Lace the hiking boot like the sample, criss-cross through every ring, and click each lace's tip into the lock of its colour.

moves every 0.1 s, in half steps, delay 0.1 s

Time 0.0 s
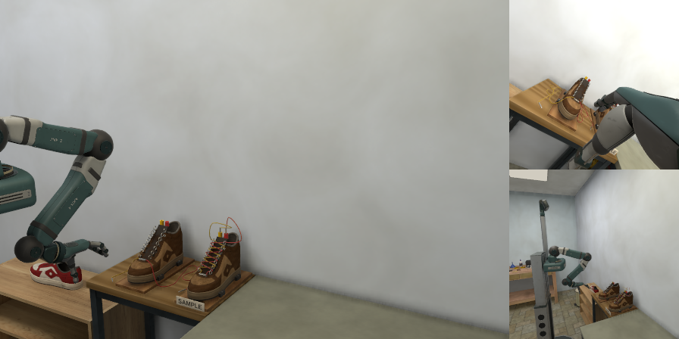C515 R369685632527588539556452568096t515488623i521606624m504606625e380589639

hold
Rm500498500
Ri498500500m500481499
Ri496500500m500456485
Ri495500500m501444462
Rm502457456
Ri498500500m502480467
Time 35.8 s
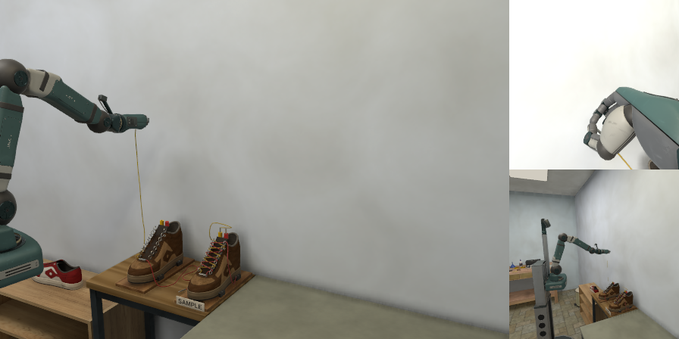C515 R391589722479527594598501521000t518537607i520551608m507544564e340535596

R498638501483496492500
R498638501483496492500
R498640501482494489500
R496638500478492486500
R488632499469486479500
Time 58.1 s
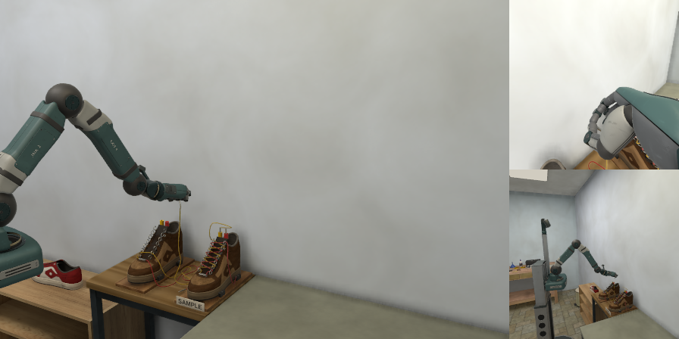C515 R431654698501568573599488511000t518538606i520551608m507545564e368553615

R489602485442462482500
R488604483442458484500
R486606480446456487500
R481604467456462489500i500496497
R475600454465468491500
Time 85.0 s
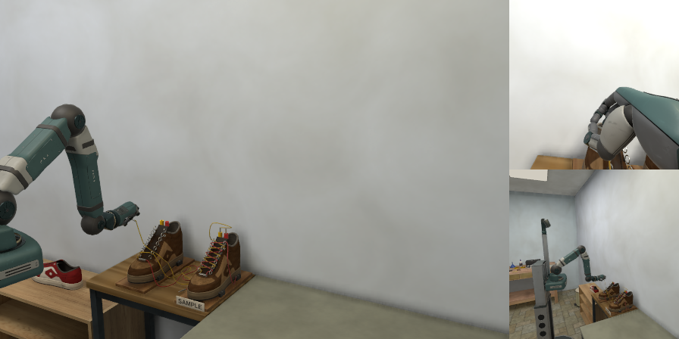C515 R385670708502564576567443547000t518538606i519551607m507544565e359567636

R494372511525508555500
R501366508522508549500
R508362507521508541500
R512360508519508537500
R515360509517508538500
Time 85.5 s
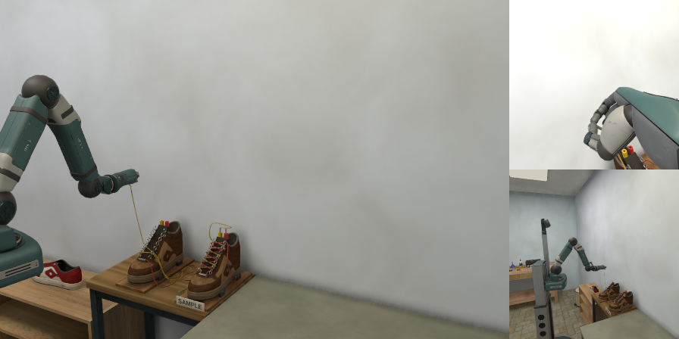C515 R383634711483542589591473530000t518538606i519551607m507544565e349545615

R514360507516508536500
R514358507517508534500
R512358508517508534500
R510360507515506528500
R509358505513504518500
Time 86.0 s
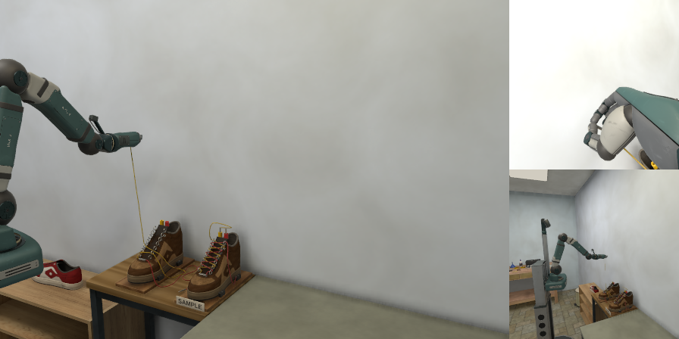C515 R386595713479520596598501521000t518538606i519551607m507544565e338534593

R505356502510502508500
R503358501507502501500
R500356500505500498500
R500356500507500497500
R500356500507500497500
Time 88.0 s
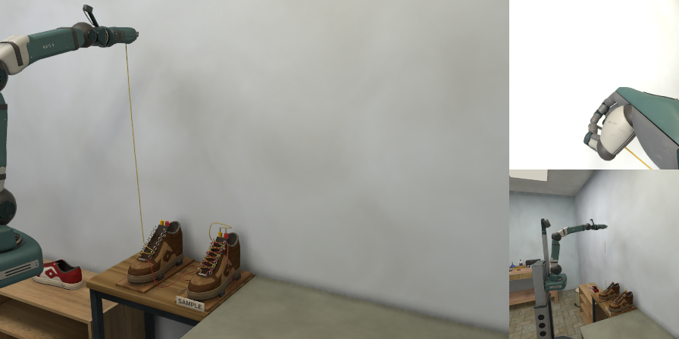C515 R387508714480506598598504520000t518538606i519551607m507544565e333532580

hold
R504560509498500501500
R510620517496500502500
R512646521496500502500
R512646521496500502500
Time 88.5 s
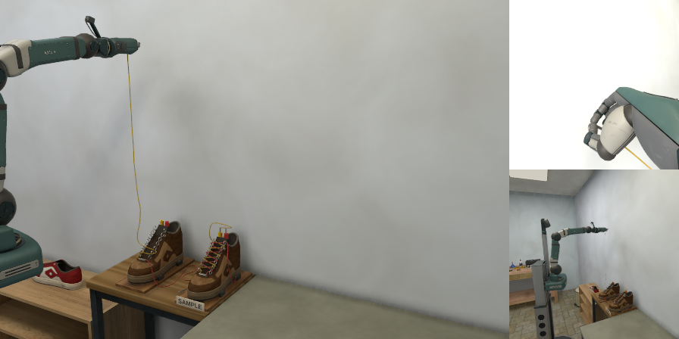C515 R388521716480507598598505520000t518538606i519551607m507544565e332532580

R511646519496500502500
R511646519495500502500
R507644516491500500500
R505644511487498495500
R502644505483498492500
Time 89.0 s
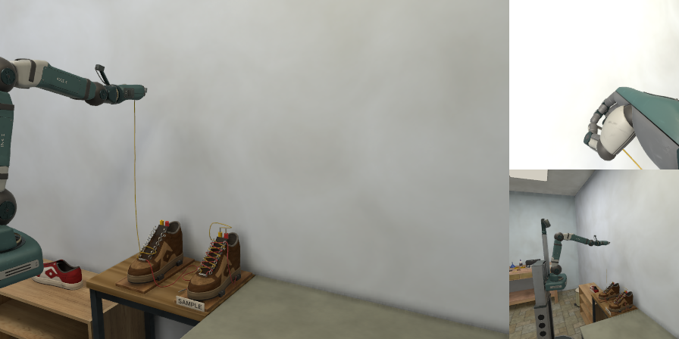C515 R391560721480511597598506519000t518538606i519551607m507544565e336533587

R501642502482498490500
R498642501480496489500
R498644501479496488500
R499642503480496489500
R499642503480496489500
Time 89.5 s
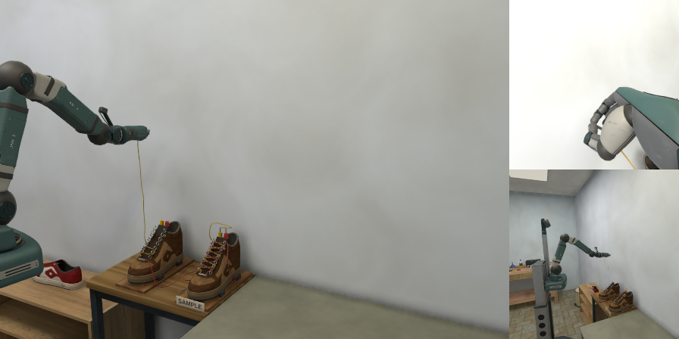C515 R391600722479529593598500522000t518538606i519551607m507544565e342537600

R498644501480494489500
R497640499476492487500
R490638498469488481500
R486632498462482473500
R479620496453474469500
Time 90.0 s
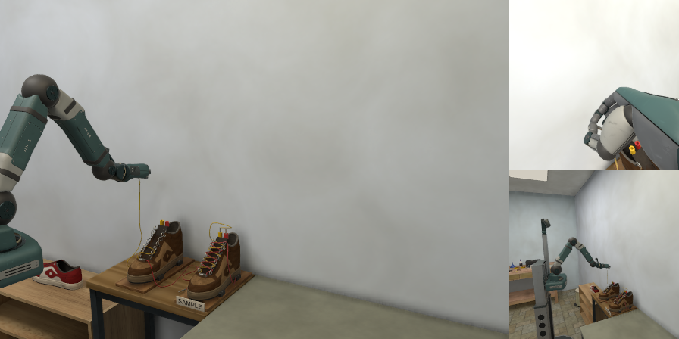C515 R389639722478551583595493529000t518538606i519551607m507544565e351548619

R473608494449466464500
R469600494449460464500
R469600494449458466500
R469600494452454467500
R469602490453452469500
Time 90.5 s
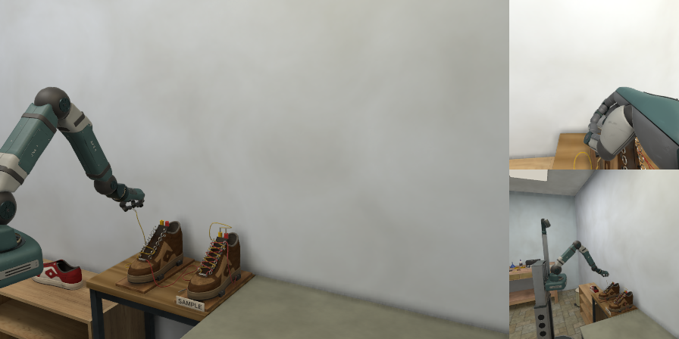C515 R383670719481588544577486562000t518538606i519551607m507544565e353557630

R467604475460456474500
R465602461469462479500
R465596446480470485500
R469588435488480488500
R468584429491484491500
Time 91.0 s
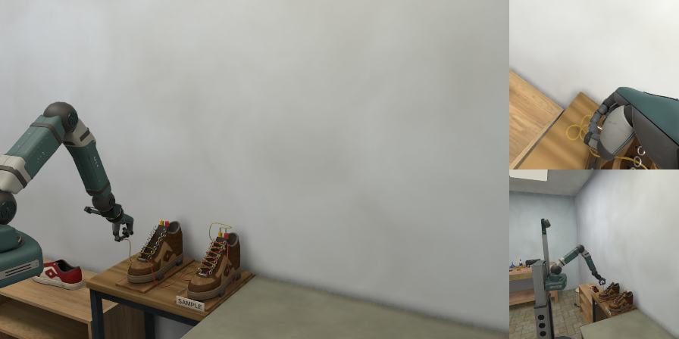C515 R374699709493599508546496589000t518538606i519551607m507544565e354569640

R468582429492486493500
R471580436493488494500
R478574446496490495500
R488558468497494497500
R494540487
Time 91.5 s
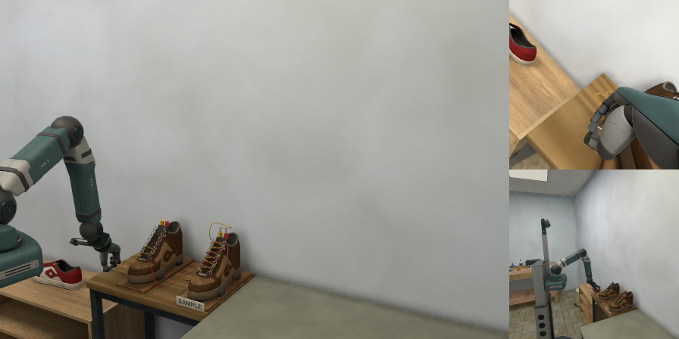C515 R367720692500600501534500594000t518538606i519551607m507544565e355581647

R497520499
hold
hold
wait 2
Ri500498499m500500499
Rt500501500i500499500m500500499
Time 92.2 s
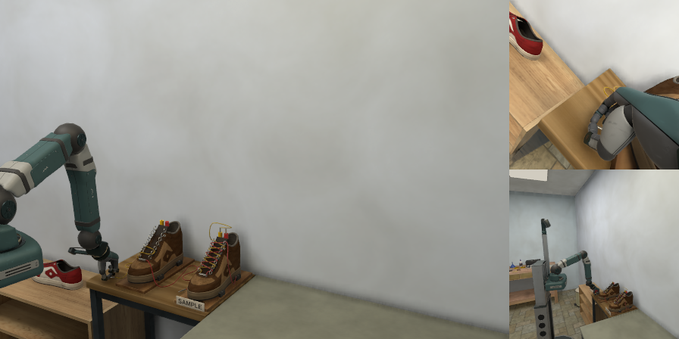C515 R366726690500600500533500594000t518538606i519551607m507544565e356586649

Rt500499500i500501500m500500501
Rt500496501i500503500m500500501
Rt500494501i499505500
Rt500494502i499508500m500500502
Rt500499500m500500506
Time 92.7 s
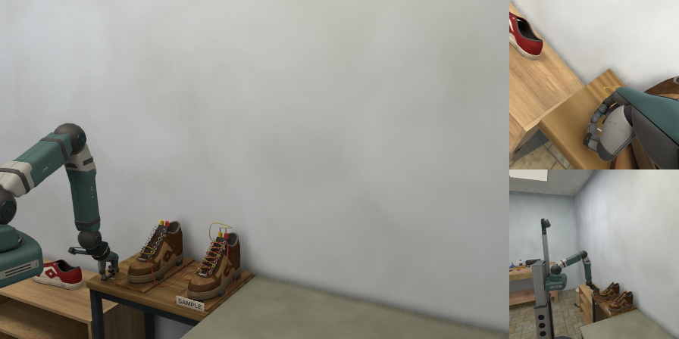C515 R366726690500600500533500594000t517534606i519554608m507544566e356586649

hold
Rm499500506
Rm499499503
R502500499m500500502
R511498495500502500500m500500501
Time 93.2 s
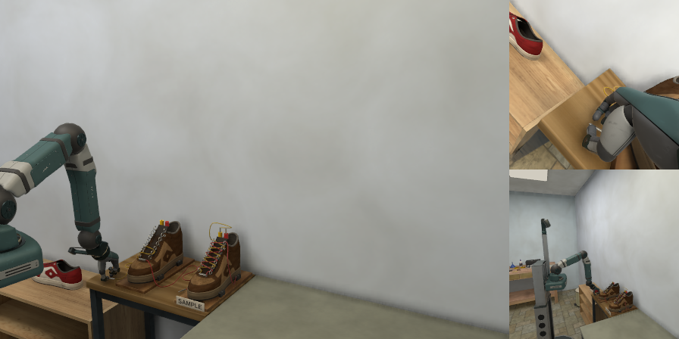C515 R366726690500600500533500594004t517533606i518561608m506544573e356586649

R520498491500506500500m500500501
R525500491500506500500
R525504491500506500500
R515504493
R505500498
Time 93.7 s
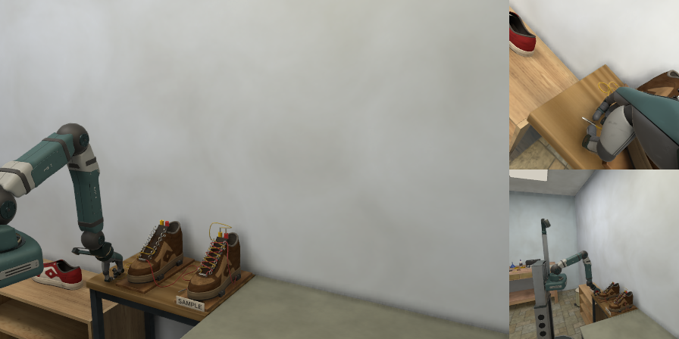C515 R371726688500600500537500593004t517533606i518561608m506543574e359586647

hold
hold
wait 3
R502502505t500504500i500495500
R504502509
Rt500504500
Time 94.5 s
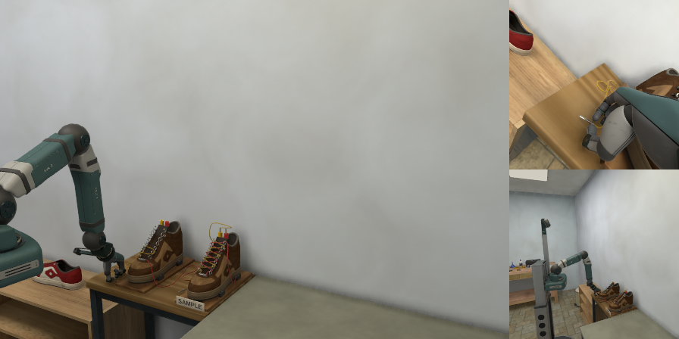C515 R372726689500600500537500593001t517535606i518558607m506543574e359586647

Ri500496501
Ri500496501
Rt500502500i500496500
Rt500503500i500496500
Rt500504500
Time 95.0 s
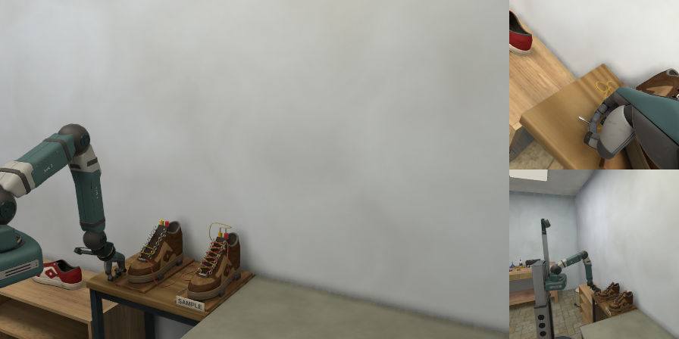C515 R372726689500600500537500593000t518538607i519553608m506543574e359586647

Rt500500499i500499499
Rt501503498i501496498m500500498
Rt501504497i501495497m500500497
Rm500500497
Rt500504498m500500497
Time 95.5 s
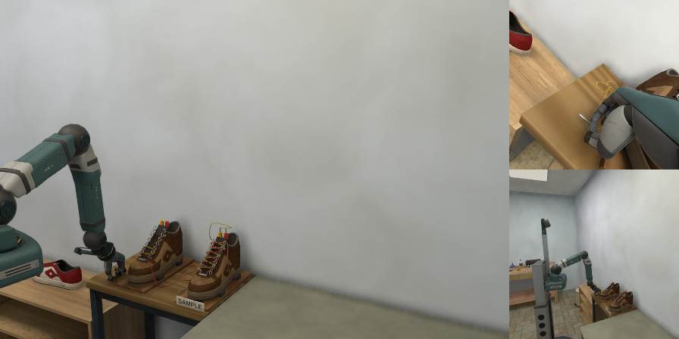C515 R372726689500600500537500593000t518539606i519553608m506543572e359586647

Rm500500497
R502496499501502502500m500500497
R504466500500514511500m500500497
R508434503499530522500
R513430509498548534500m500500497
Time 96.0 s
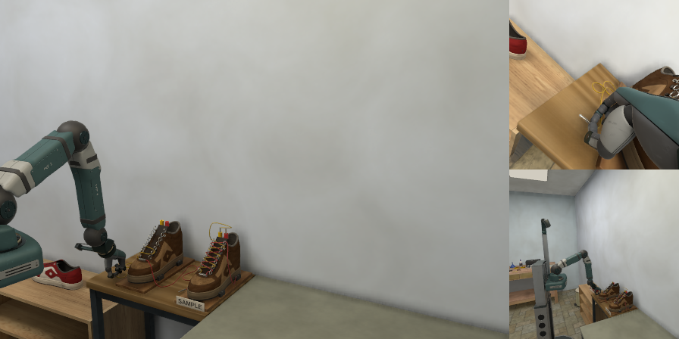C515 R372721690495600500544502590000t518539607i519553608m506543567e359584646

R519448513497562541500
R523462516497570543500
R523468516497570541500m500501499
R523468516496572539500
R521468517495574537500
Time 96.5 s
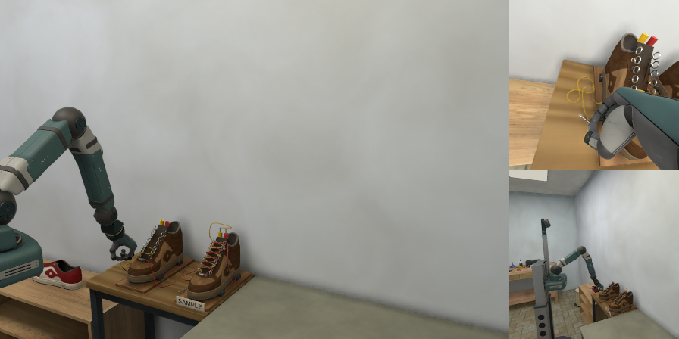C515 R376708694461591512582528550000t518539607i519553608m506544565e360572640

R520470515494574536500
R520468515492574532500
R520466515492574530500
R517466514491578528500
R516468515489578525500
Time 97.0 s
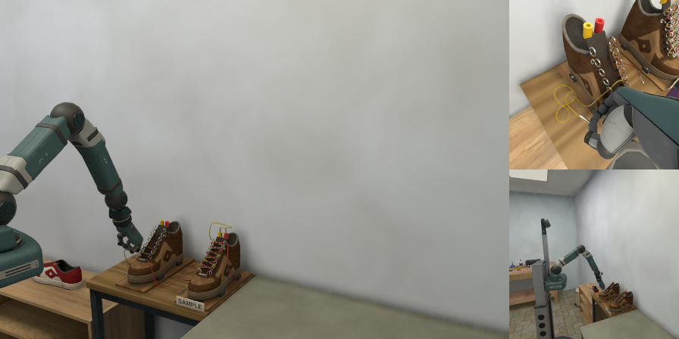C515 R380699699452579538582556487000t518539607i519553608m506544564e360568637

R516466517487578524500
R516468517485578520500
R517470512483578516500
R519476507484578514500
R524482500483580510500
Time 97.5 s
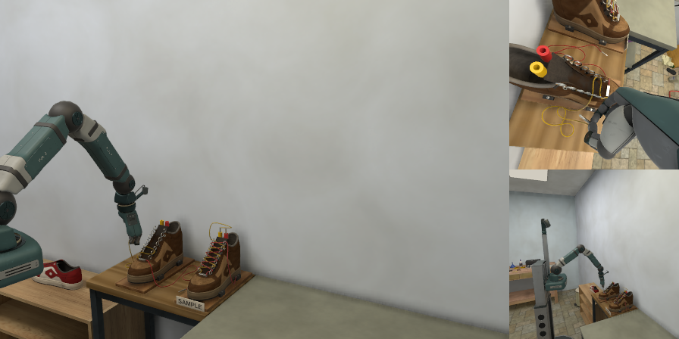C515 R386690704473578557539563432000t518539607i519553608m506544564e359567636

R530492489482580508500
R537502479481578506500
R543508474482572504500
R548510474483564501500
R539518489489540500500
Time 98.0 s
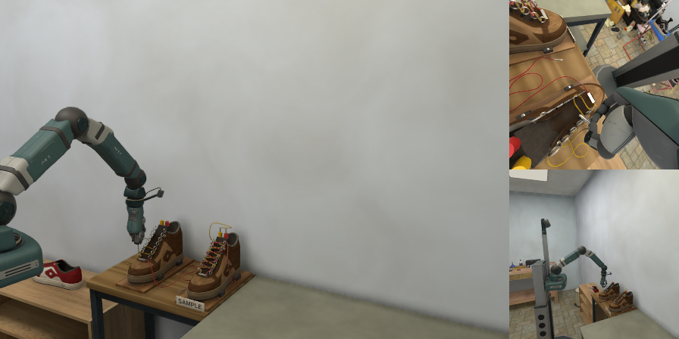C515 R396690699508586550480550416000t518539607i519553608m506544564e362572638

R526522504497516499500
R512516508
hold
R500500500500500500500
hold
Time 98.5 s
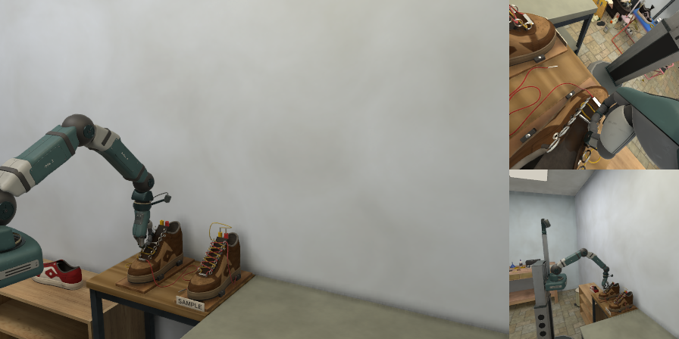C515 R402694699514588546469548418000t518539607i519553608m506544564e366578640

hold
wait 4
R507500497500502500500
R515500493
R517502494500504500500
R517502494500504500500
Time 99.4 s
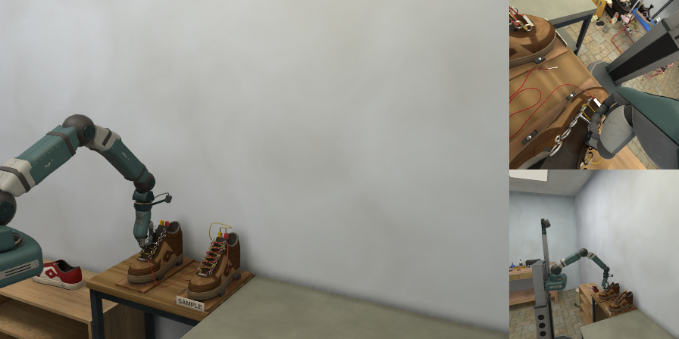C515 R403694698515588545468548418000t518539607i519553608m506544564e367578639

R516502497500504500500
R516504497
R510502498500502500500
R504500498
hold
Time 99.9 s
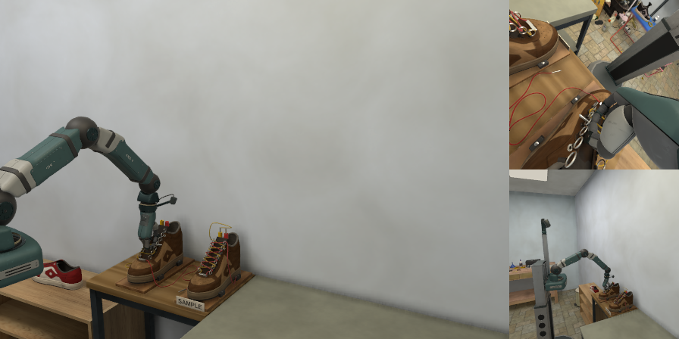C515 R407695697516588545466548419000t518539607i519553608m506544564e369579639

hold
Ri501497498m500500501
Rt500500499i500501499m500501503
Rt500496500i499506499m500500504
Rt500494501i499508500m500499508
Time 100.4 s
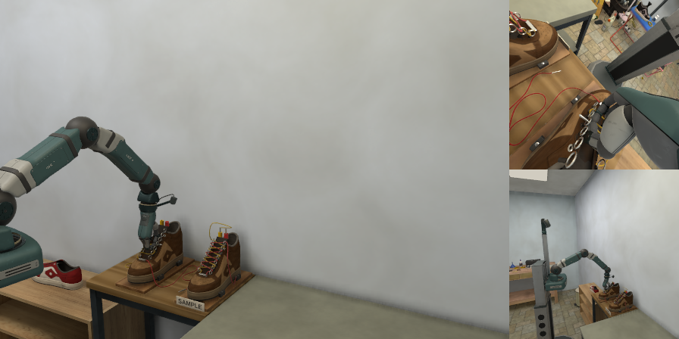C515 R407694697516588545466548419000t518539606i519553608m506545566e369579639

Rt500494500
Rt500497500
Rm500500502
hold
hold
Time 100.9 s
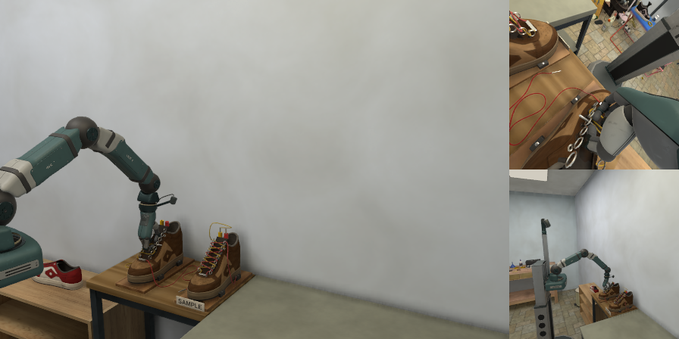C515 R407694697516588545466548419004t518533606i518561608m506543574e369579639

hold
hold
R499496503
hold
hold
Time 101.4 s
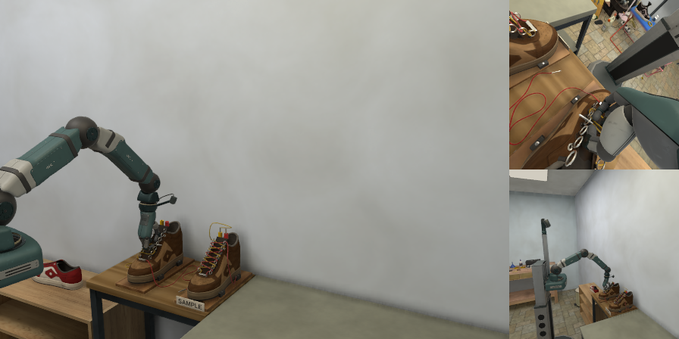C515 R407694697516588545466548419004t518533606i518561608m506543574e369579639

hold
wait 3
R499486492
R500474485498500501500
R514478483492504506500
R531490486486508508500
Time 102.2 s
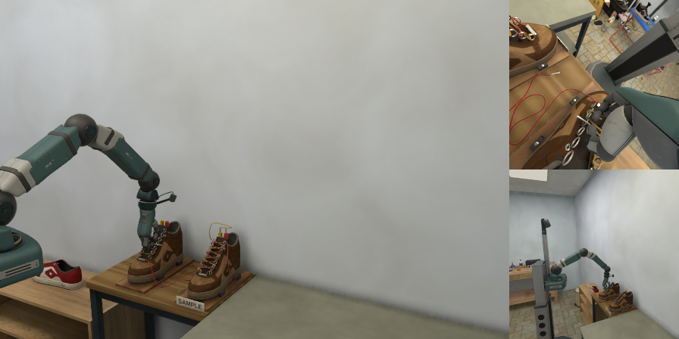C515 R407691696516588545466547419004t518533606i518561608m506543574e369577638

R531508495488506508500
R519522503494502505500
R508526507
R502524510
R501514508
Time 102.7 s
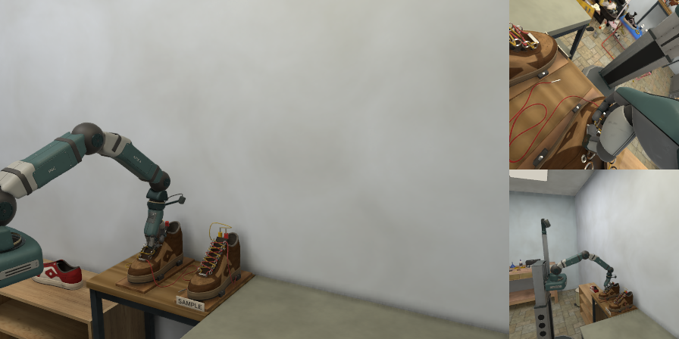C515 R413694694513592537460539417004t518533606i518561608m506543574e373585639

hold
R500500500
hold
hold
hold
hold
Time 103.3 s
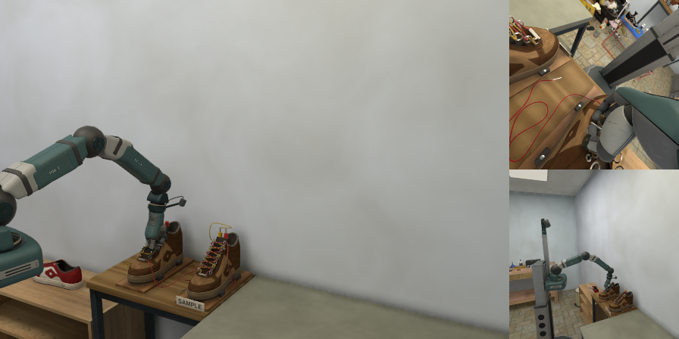C515 R413696695513592537460539417004t518533606i518561608m506543574e373587640

Rt500505500i501495500
hold
Ri500495500
Ri500495500
Ri500495500
Rt500501500
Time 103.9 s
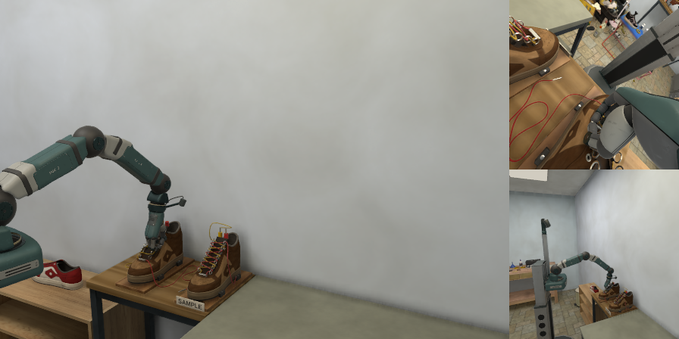C515 R413696695513592537460539417000t518538607i519555609m506543574e373587640

Rt500499499i500499498
Rt500501498i500498498m500500497
hold
Rt500504499i501496499m500500497
Rt500503499m500500497
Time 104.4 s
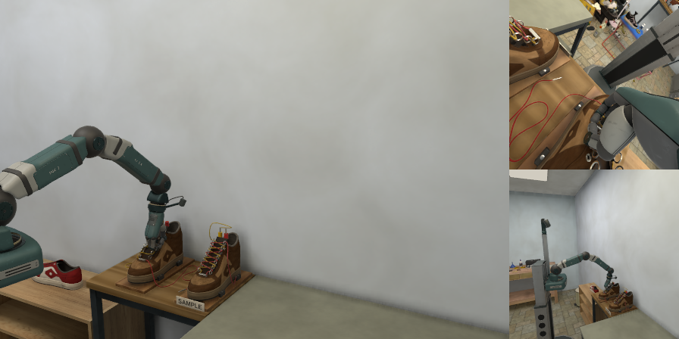C515 R413696695513592537460539417000t518537606i519553608m507543571e373587640

Rm500500497
Rt500503498m500500497
R507498497500502500500m500500497
R523496487500506500500t500502499i500498499m500501498
R535484480505502498500
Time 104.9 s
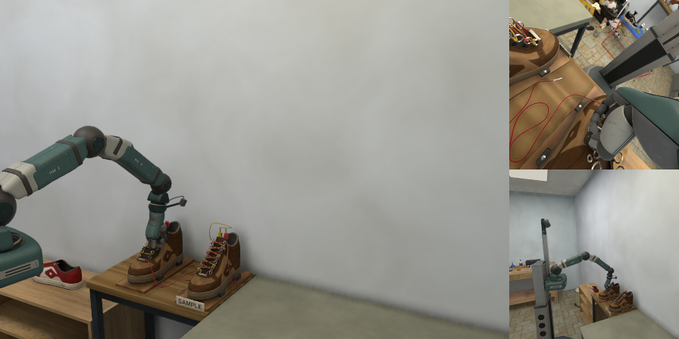C515 R414695695513592537459539417000t518538606i520552608m507544567e374587640

R540464473515494493500m500500501
R534438474528482485500
R522414477538468476500
R515402480541458469500
R513400481540456462500
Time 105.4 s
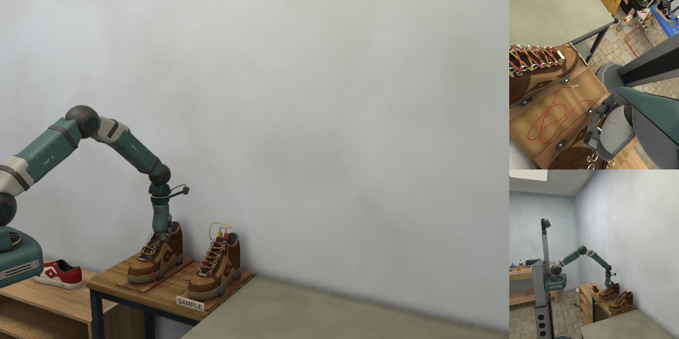C515 R423680690517579559479561424000t518538606i519552608m507544567e373569629

R513400481538456457500
R516400482531458453500
R516396486528460450500
R512392492525464447500
R509382500523466444500
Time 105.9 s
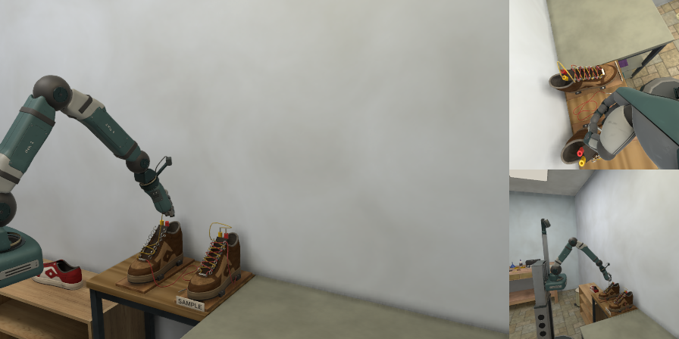C515 R426651686515549586537578449000t518538606i519552608m507544567e361546609

R506374508521468440500
R504368514519470439500
R503366516518474437500
R502364519517478435500
R500366520515480436500t501503499
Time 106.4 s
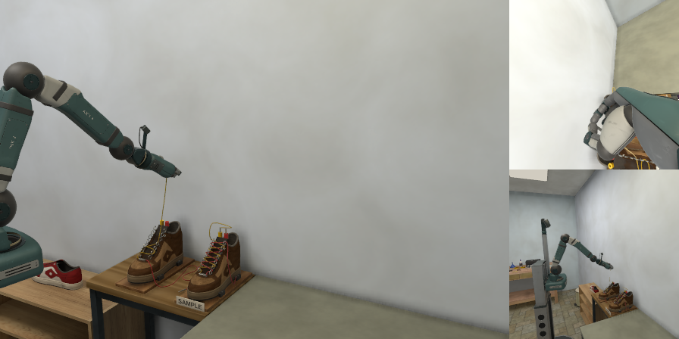C515 R427615689510526596585548478000t518538606i519552608m507544567e349537595

R500364520513486441500i500497498m500500499
R500362515510492454500
R500360511508496468500t501503499m500501498
R500362504508498483500
R499362503507500492500
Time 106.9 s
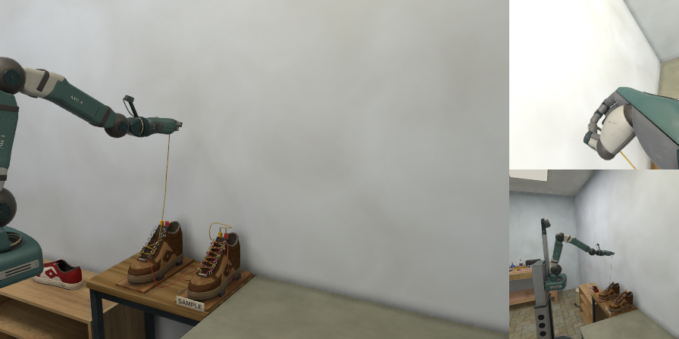C515 R428577693509513599599509490000t518538606i519552608m507544566e341533586

R500360500506500495500
R500360500506500495500
R500362500506500495500
R501372502505500496500
R500394500m500500499
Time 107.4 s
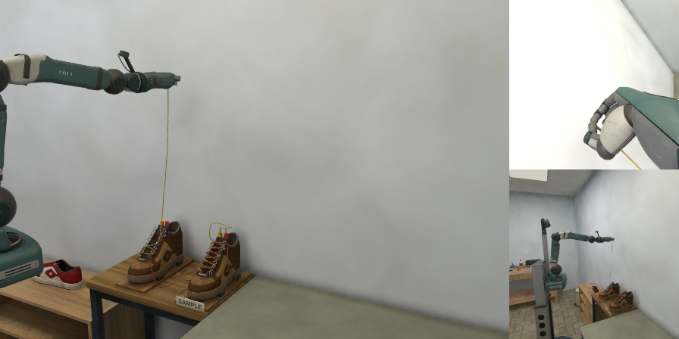C515 R427540693509507599599505490000t518538606i519552608m507545565e334532579

R500414500502500499500
R502426499
R502448499
R500476500502500499500
hold
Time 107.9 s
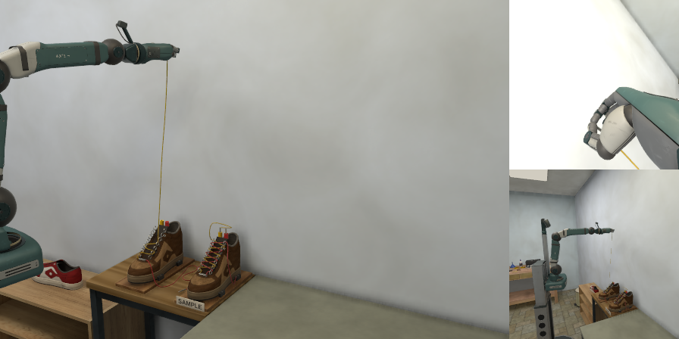C515 R427520693509506599599504490000t518538606i519552608m507545565e334532579

Rt500502499i500498499m500499502
hold
Rm500499503
hold
hold
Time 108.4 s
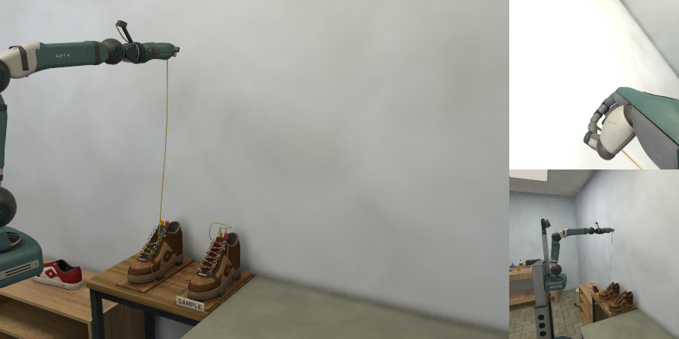C515 R427520693509506599599504490000t518538606i519552608m507543567e334532579

hold
R506558508498500501500
R510614517496500502500
R513640525497498503500
R513640523497498503500
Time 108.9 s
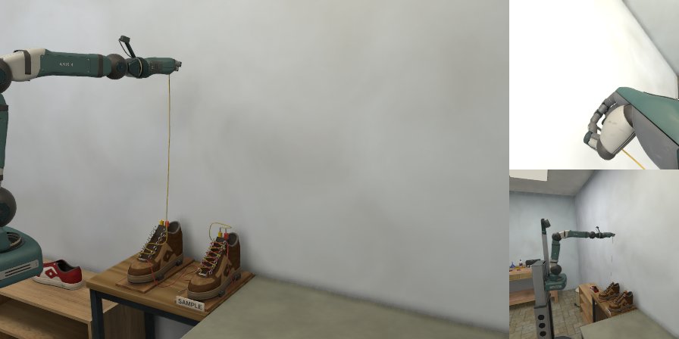C515 R429535695509507599599505491000t518538606i519552608m507543568e335532580

R511638519496500502500
R510636517495498502500
R509636516490498502500t501503499i501497498m500501499
R507636510487498499500
R503636503480498496500i501496498m500501498
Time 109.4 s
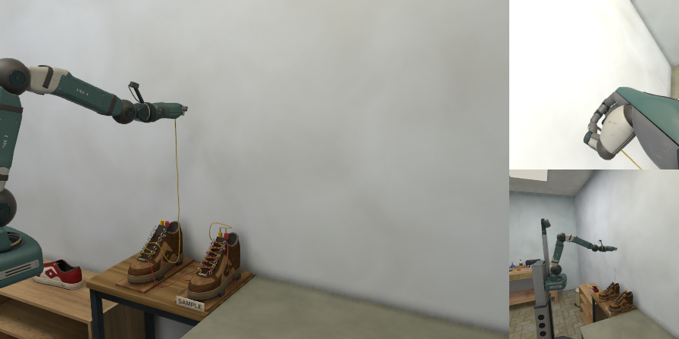C515 R431573700508513599599506491000t518538606i519552608m507544567e343534589

R504636498478498495500i500497499
R504636498476498495500i500497498
R504636498476496495500t501504498m500500499
R504636498476496495500i501496498
R502636499476496495500
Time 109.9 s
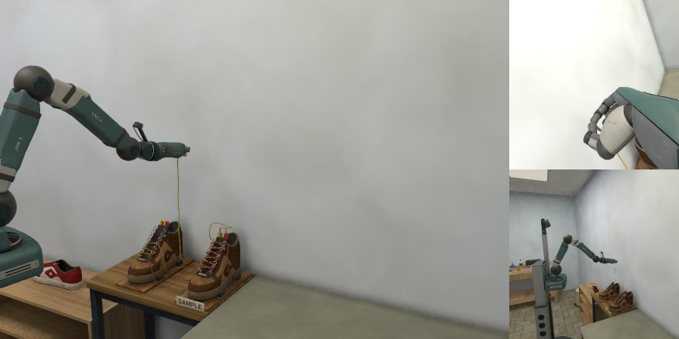C515 R432610700506533594600499494000t518538606i519552608m507545565e353539600

R501634497473494494500
R500632496470492492500
R499626492459486488500
R495620489449480484500
R492610486442474482500
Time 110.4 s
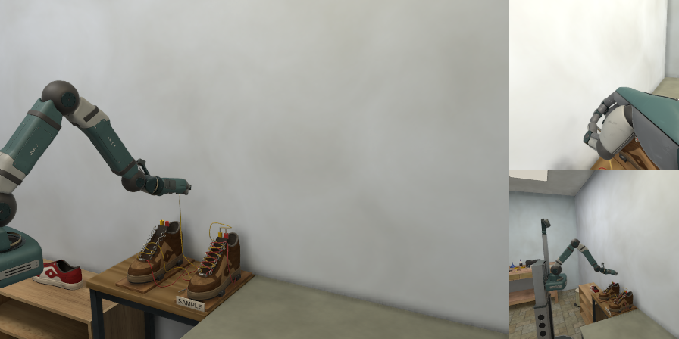C515 R432647699502560580599490505000t519538606i519552608m507545565e365550613

R489600485442468482500
R489598485442464482500
R489598485442462484500
R487602482446460487500
R485602476449458488500
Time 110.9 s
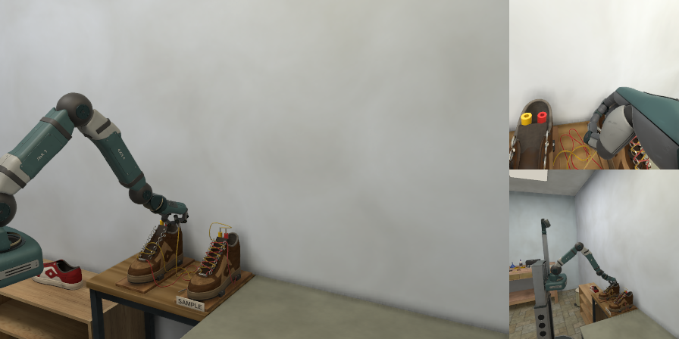C515 R429676693496593538590487542000t519538606i519552608m507545565e372559620

R480600465458464490500
R474596452471472493500
R471588441482482495500t500502499i500498498
R469580435487488495500m500500501
R470578433489492496500m500499502
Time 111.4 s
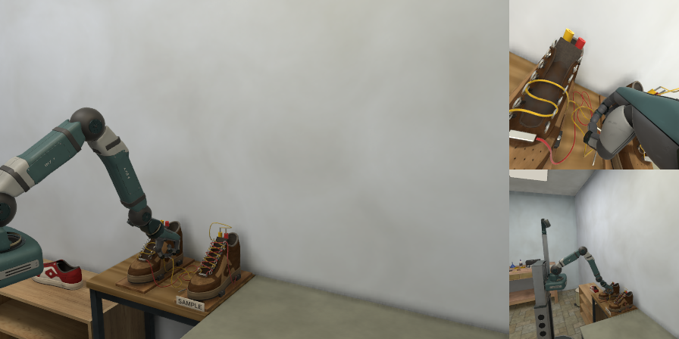C515 R422702680497600508575497566000t518538606i519552608m507545565e378571626

R470578434492494497500i500498499
R474574442492494497500m500500502
R479568453493494499500
R488554473
R496536491
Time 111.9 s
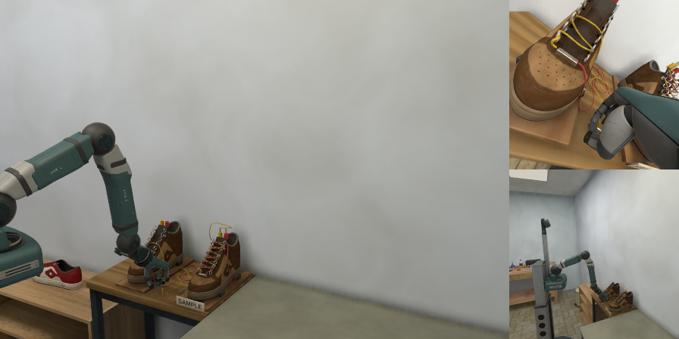C515 R415722665500600500571500571000t518538606i519552608m507544567e384582629

R499518498500500500500
hold
hold
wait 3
Rt500501500i500499500
Rt500499500i500501500
